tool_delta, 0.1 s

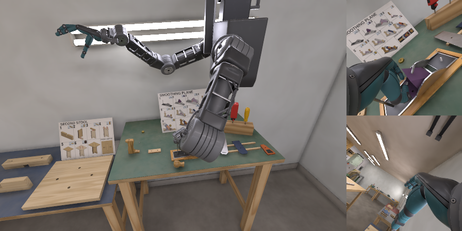R -459 32 771, -78 57 -27, -54 -82 -19, 96, tips 15 -12 123, 21 106 124, 4 106 125, -13 107 122. L 54 653 759, 5 100 6, -12 7 -99, 9, tips 18 -29 107, 18 -62 107, 7 -44 74, -10 -40 66. Base. Camera 680, -3 47 88, 100 5 0

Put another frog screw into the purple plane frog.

R500500500t500500500i500500500m500500500r500500500 L499501499497500500497t500497499i499500500m500501500r500500500 B500500500
